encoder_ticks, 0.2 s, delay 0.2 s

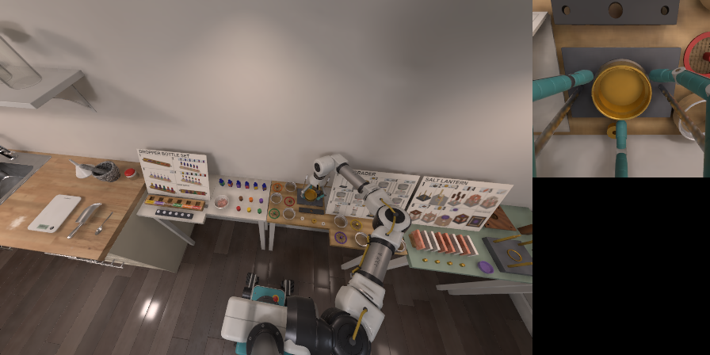R joints 96 34 -106 67 -81 79 150, 652 -180 909, 0 1 -100, 47 88 1, 80, tips 0 -46 199, 41 23 199, -40 23 199. Torso joints 362. Base. Camera 77 4 1876, 56 9 -82, 16 -99 0
3141,2432,841,2806,1123,2942,3751,80,0,-46,199,41,23,199,-40,23,199,362,0,0,2048

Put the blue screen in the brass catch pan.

3185,2517,845,2963,1111,2965,3782,47,0,-28,199,26,14,199,-25,14,200,362,0,0,2048
